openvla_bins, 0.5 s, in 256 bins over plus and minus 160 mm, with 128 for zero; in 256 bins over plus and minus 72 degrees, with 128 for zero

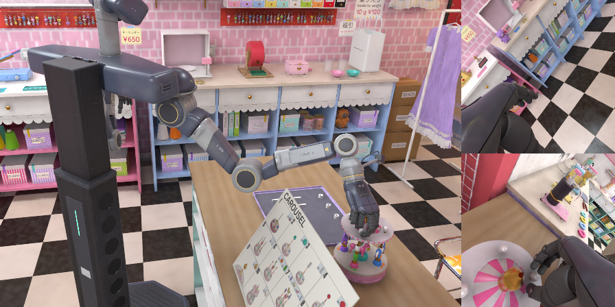R 371 212 1139, -3 90 44, 30 43 -85, 21, tips 15 29 125, 24 65 125, 6 64 125, -10 40 66, -21 39 59. L -484 -215 1847, -3 90 44, -16 43 -89, 96, tips 15 12 123, 21 -106 124, 4 -106 125, -13 -107 122, -28 -104 102. Base. Camera 858, 3 -90 -44

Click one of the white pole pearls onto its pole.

128 128 128 128 128 128 23 128 134 127 128 123 128 128 124 128 128 128 128 128 128 128 128 128 128 128 128 128 255 128 128 128 128 128 128 128 128 128 128 128 128 128 128 128 128 128 128
